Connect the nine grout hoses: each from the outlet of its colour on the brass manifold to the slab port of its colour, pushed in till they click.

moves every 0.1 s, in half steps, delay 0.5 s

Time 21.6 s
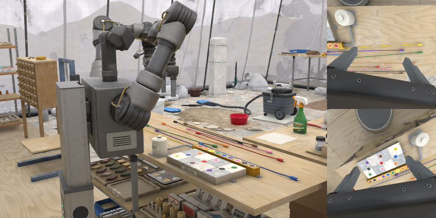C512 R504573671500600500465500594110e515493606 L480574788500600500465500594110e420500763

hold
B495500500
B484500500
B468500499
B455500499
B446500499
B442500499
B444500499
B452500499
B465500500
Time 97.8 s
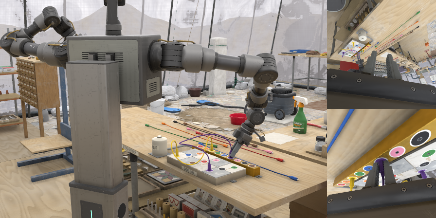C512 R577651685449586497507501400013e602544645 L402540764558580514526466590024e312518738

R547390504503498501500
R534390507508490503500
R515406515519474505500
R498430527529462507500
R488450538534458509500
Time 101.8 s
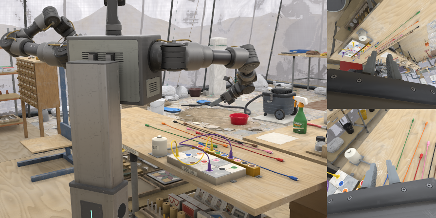C512 R561606764421553530535500594024e589537683 L402540764558580514526466590024e312518738

R498504501 L499502503
R498510501e500510500 L498510501e500510500
R499522498e500522500 L499522498e500522500
R502534499e500534500 L501534497e500536500
R502546499e500546500 L502546499e500544500
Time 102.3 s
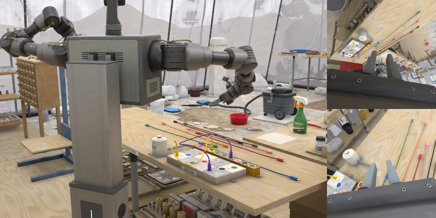C512 R561606764421553530536500593024e589537683 L402540764558580514526466590024e312518738

R500556500e499554503 L501556502e498552496
R500556500e498554501 L501556502e498552496
R500554500e499552503 L500554500e499552498
R500548500e500548500 L499548498e500550500
R500546500e500548500 L499546498e500548500
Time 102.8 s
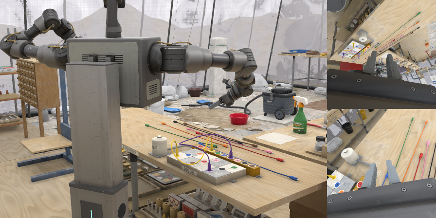C512 R561610764421553530536500593024e589541683 L402544764558580514526466590024e312521738

R500550500e500550500 L500550500e500550500
R500550500e500552500 L500550500e500550500
R500550500e500550500 L500550500e500550500
R500546500e500548500 L500546500e500548500
R499546498e500546500 L500546500e500546500
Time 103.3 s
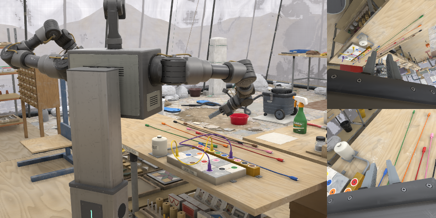C512 R561624764421553530536500593024e589556683 L402558764558580514526466590024e312536737

R500542500e500542500 L500544500e500544500
R500544500e500542500 L500544500e500544500
R500544500e500544500 L499542498e500544500
R499546498e500546500 L499544498e500546500
R500542500e500542500 L500542500e500542500
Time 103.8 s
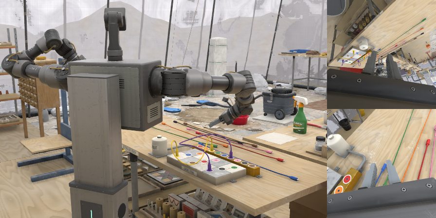C512 R561635764421553530536500593024e589566683 L402569764558580514526466590024e312546737

R500536500e502538499 L500538500e501540502
R500526500e503530497 L500526500e504534505
hold
hold
hold
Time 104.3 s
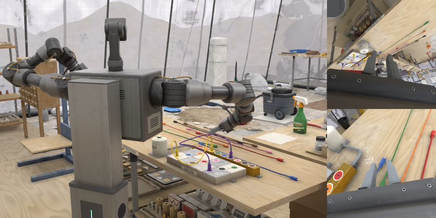C512 R561646764421553530536500593024e589577683 L402579764558580514526466590024e312556737

hold
L500502500
hold
R497500499499506498500
R491496493495520493500
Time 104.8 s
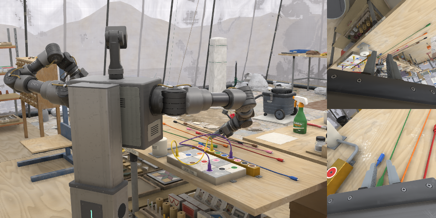C512 R561651764421553530536500593024e589582683 L402585764558580514526466590024e312563738

R486492488492536491500
R485490485491544489500
R486492487493546490500
R486496488496546491500
R486502488498546494500
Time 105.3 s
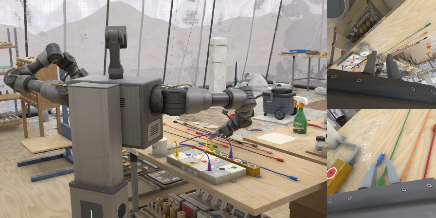C512 R561651764422554532538500592024e589582682 L402585764558580514526466590024e312563738

R484506487501546497500
R486506487502540499500
R492504491503524501500
hold
R501502502500502500500
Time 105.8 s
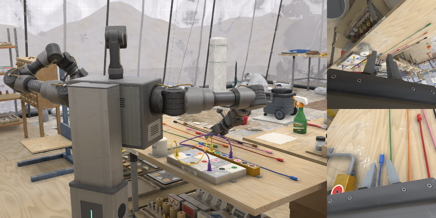C512 R557650761444562555571501570024e599578664 L402585764558580514526466590024e312563738

R501502502
hold
hold
R490506513500498500500
R479514531
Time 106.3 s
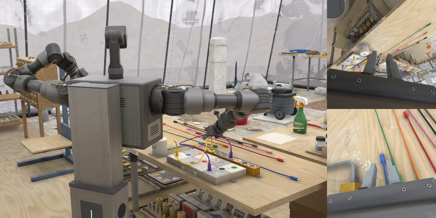C512 R555650759456561566583500556024e600580658 L402585764558580514526466590024e312563738

R469532544
R468548547
R477548532
R488536514
R498520501
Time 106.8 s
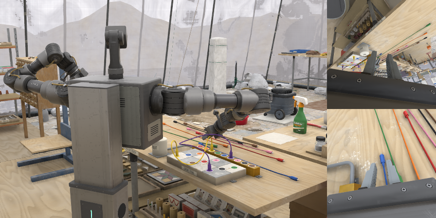C512 R553652762455561565583500556024e599581662 L402585764558580514526466590024e312563738

R502510499
R502506499
hold
hold
R500500500500498500476
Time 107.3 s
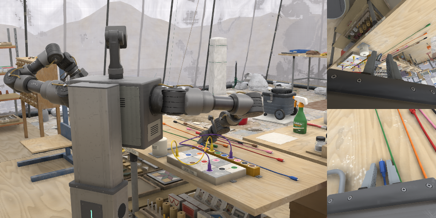C512 R548660768455562565583500556024e596587670 L402585764558580514526466590024e312563738

hold
hold
hold
hold
R500486500
R500468500e504472500
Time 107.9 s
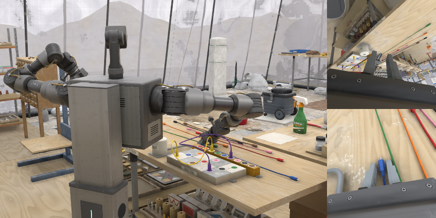C512 R549661768455561565582500557020e595588670 L402585764558580514526466590024e312563738

R500444500e508460494
R500430500
R498442501
R500470500
hold
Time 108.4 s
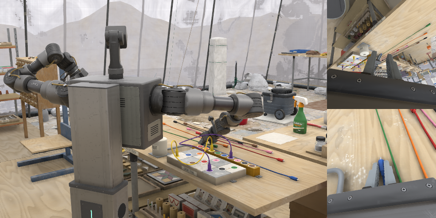C512 R549659768455561565582500557013e596586670 L402585764558580514526466590024e312563738

hold
hold
R500460500494510501500
R502418499488520503500
R499386494483530507500
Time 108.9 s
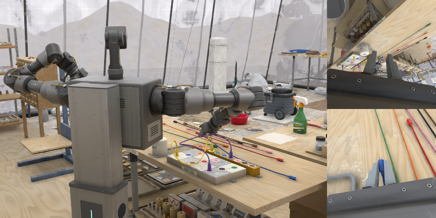C512 R549649768455561565582500557013e597580668 L402585764558580514526466590024e312563738

R497390482478536509500
R490406461472540512500e497416488
R484428442468540512500e495424489
R477456427462538514500e492434492
R476478419459536516500e490448498
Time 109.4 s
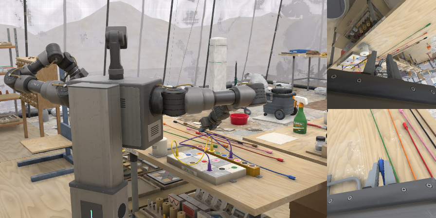C512 R549639768459564565587504550013e598575667 L402585764558580514526466590024e312563738

R475496417454534515500e487452506
R475504422451530517500e485456511
R475506426448526516500e482460519
R475506428447524514500
R476506430446522512500
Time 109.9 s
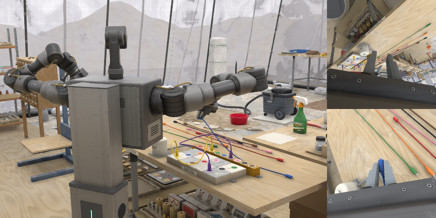C512 R545621754473577557596524513013e597555663 L402585764558580514526466590024e312563738

R477504431445522513500
R478502433445520513500
R478502433444520511500
R478502433443518509500
R476502434442518507500
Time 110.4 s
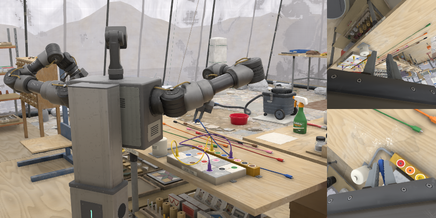C512 R539621736473592529592534479013e593547667 L402585764558580514526466590024e312563738

R476502434441516506500
R477508431443516505500e479504537
R479518431442514503500
R480532434447512503500
R482564443461508501500
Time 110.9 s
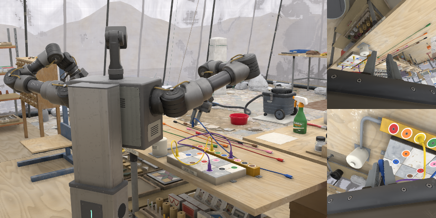C512 R534622720466594491583525450013e589544674 L402585764558580514526466590024e312563738

R485594456481504502500
R491602473494502501500
R497588488
R499554498
R500524500
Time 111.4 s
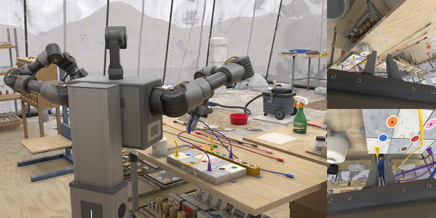C512 R528628705461581456576502435013e586550683 L402585764558580514526466590024e312563738

hold
hold
hold
hold
hold
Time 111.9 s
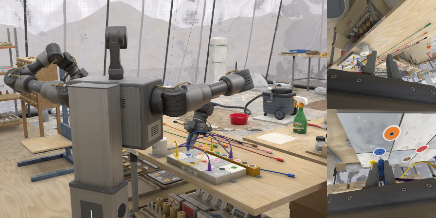C512 R527645702460579454575500434013e587562686 L402585764558580514526466590024e312563738

hold
R501506502
R503514501
R503518501
R503514501
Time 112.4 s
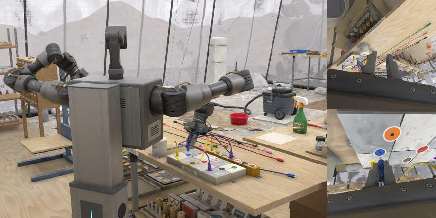C512 R527646702460579454575500434013e587563686 L402585764558580514526466590024e312563738

R500514500
R500516500
R500520500e496506506
R500526500
R500532500
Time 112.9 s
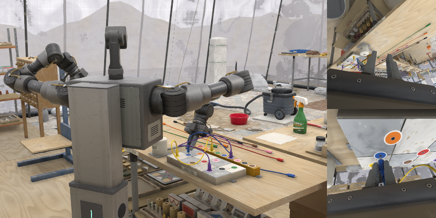C512 R528648702460579454576500434013e587564686 L402585764558580514526466590024e312563738

R500538500
hold
hold
R500518500
R500508500
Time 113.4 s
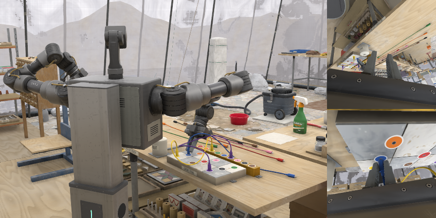C512 R528650702459578453576500435013e586565687 L401585763558580514526466590024e312563738

R500502500
R500498500
hold
R500496500
hold
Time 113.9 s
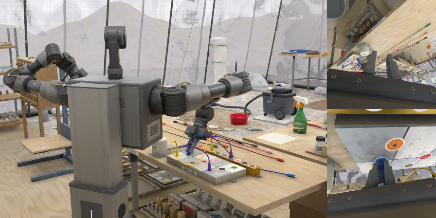C512 R528651702459578453576500435013e586566688 L401585763558580514526466590024e312563738

hold
R500496500500500500511
hold
hold
R500500500
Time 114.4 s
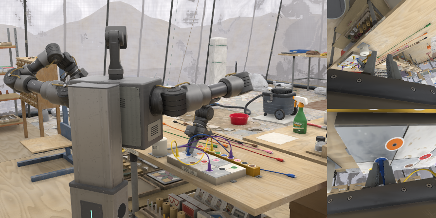C512 R528651702460580454576500434013e586566687 L402585764558580514526466590024e312563738

R509484511
R525452528
R535416541
R536392543502502499500e482408495
R531386530508508494500e493396468
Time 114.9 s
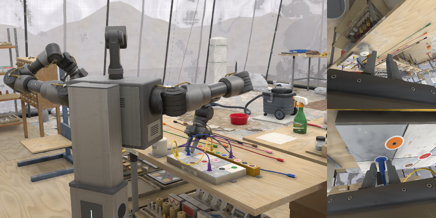C512 R528651702460580454575500434024e587565687 L402585764558580514526466590024e312563738

R524390511519518488500e517408429 L499500498
R526404489529528486500e542436390
R535416474533534486500
R541430465536538487500
R543438464536538489500
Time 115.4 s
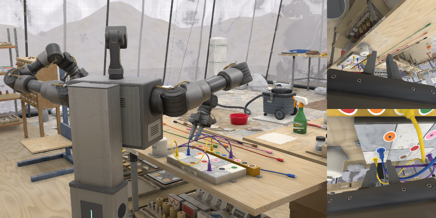C512 R535632710460581457574501433024e584549685 L402585764558580514526466590024e312563738

R541440465535538491500
R543440464534538494500
R543440464535538496500
R547442462537538499500
R549438462537538504500
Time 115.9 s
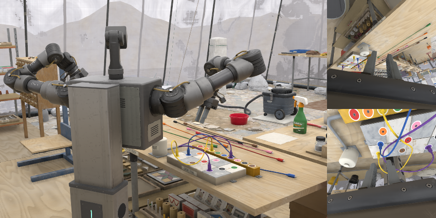C512 R543612704463593491554514417024e595539653 L402585764558580514526466590024e312563738

R549436457535536507500
R545436459533530505500
R542440462527526506500
R531454471519518505500
R518476486
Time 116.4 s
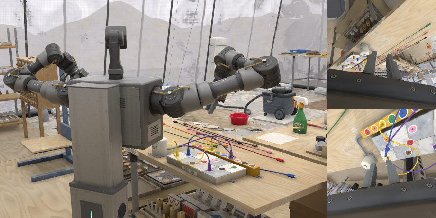C512 R553599697469591527529536412024e600545625 L402585764558580514526466590024e312563738

hold
hold
hold
hold
R499500498 B500500497
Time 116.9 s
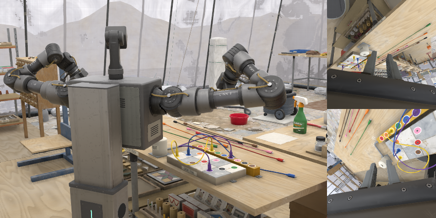C512 R563585687474580554507558419024e598562600 L402585764558580514526466590024e312563738

B500500491
B500500482
B500500475
L503500501 B500500469
R501500497 B500500463
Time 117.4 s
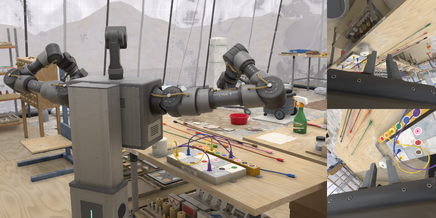C512 R563585687474580554508557418024e598561600 L402585764558580514526466590024e312563738

B500500456
B500500450
B500500444
R501500497500502500500 B500500439
L502500499 B500500434
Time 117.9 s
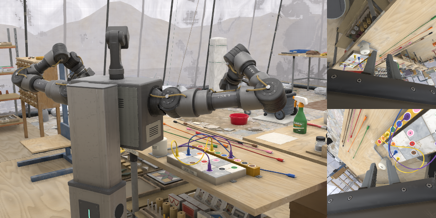C512 R566585678478580556501557418024e595561590 L412585767559580509533466588024e319563746

B500500429
B500500424
B500500422
B500500419
B500500417
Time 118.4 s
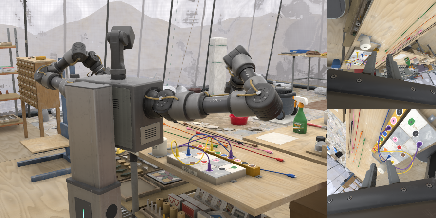C512 R570585649492580559482557420024e578562555 L440585771560580496552466579024e346563773

B500500414
B500500413
B500500412
B500500412
B500500413
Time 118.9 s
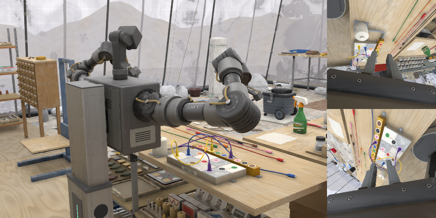C512 R566585613509580559460557428024e547562521 L476585767556580479572466560024e387563795

L499498498 B500500414
B500500414
B500500418
L500500500 B500500420
B500500424
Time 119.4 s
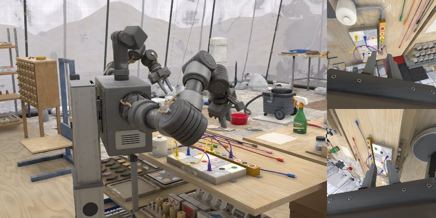C512 R550585576527580553440557445024e503562494 L513585750546580462587466535024e438563805

B500500427
B500500432
B500500436
B500500441
L499500503 B500500446
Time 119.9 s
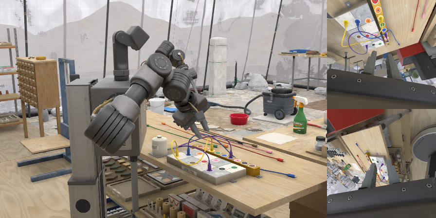C512 R525585547542580543426557465024e456562484 L541585724533580450594466507024e486563800

R501500502 B500500453
B500500460
B500500466
B500500473
B500500480
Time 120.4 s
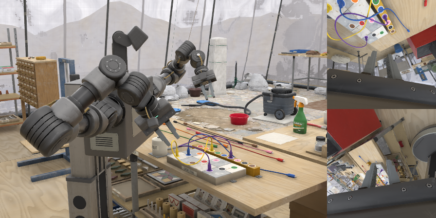C512 R503585532550580533420557481024e425562484 L556585702522580444593466488024e514563789

L499500503 B500500486
R503500501500498500500
hold
hold
hold
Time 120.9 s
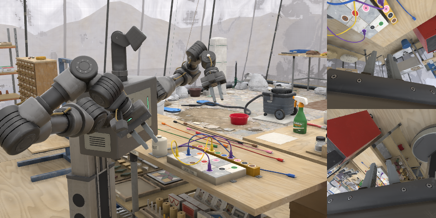C512 R488585525554580526418557492024e401562489 L563585687514580442591466475024e536563776

hold
hold
L530518485501506493500
L563534469502512484500
L584546457504522474500
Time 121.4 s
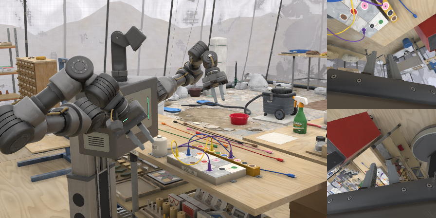C512 R487585525554580526418557492024e399562489 L563585686514580442590466474024e537563775

L586546457507528465500
L580544459508532457500
L573540462509534455500
L569536464510534452500
L570534465513534453500
L568534466514532452500
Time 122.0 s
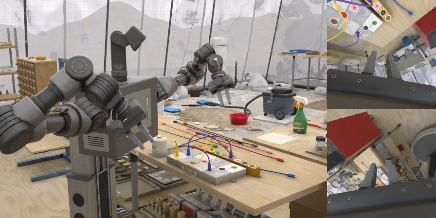C512 R487585525554580526418557492024e399562489 L574591680517579442583457465024e543562771

L566534467515532454500e525500478
L565534468515532454500
L565530468517532453500
L563532469517532453500
L563530469519532453500
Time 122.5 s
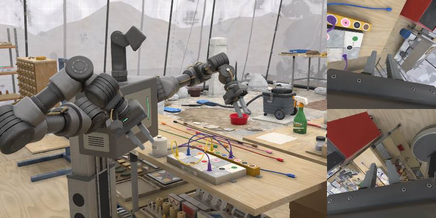C512 R487585525554580526418557492024e399562489 L592601671529576442549436441024e550563765

L563532469520530455500
L563534469521530454500
L561540469521530454500
L557546471523528453500
L551556476524528455500
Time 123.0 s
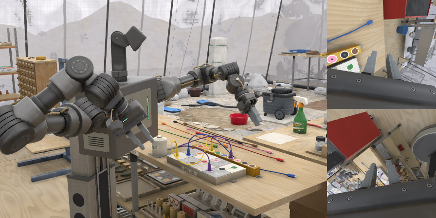C512 R487585525554580526418557492024e399562489 L607609663541571442506435425024e557565759

L545566478526526454500e521532478
L535574485527526456500e514532483
L526582489527524456500
L515590494525524457500
L507598497525522461500
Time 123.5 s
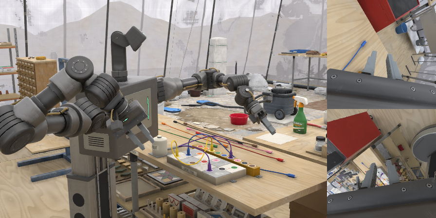C512 R487585525554580526418557492024e399562489 L620617656551564443469452418024e562569754

L503594501517514473500
L501586502509506485500
L500552500
L497524499
hold
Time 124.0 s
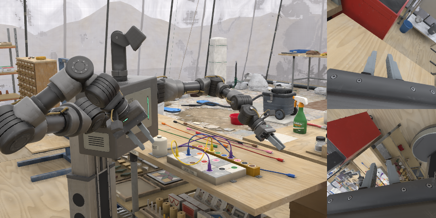C512 R487585525554580526418557492024e399561489 L628637652561555444438490422024e565581749

hold
hold
L517504488
L535512476
L547530467501498502500e530512448
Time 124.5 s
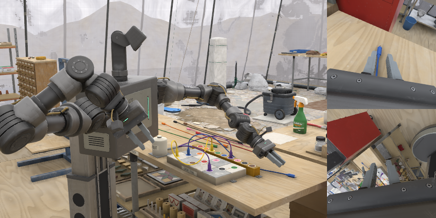C512 R487585525554580526418557492024e399561489 L628651652564553444434500425024e565588747

L543544468
L528542479
L510532493
L500518500
hold
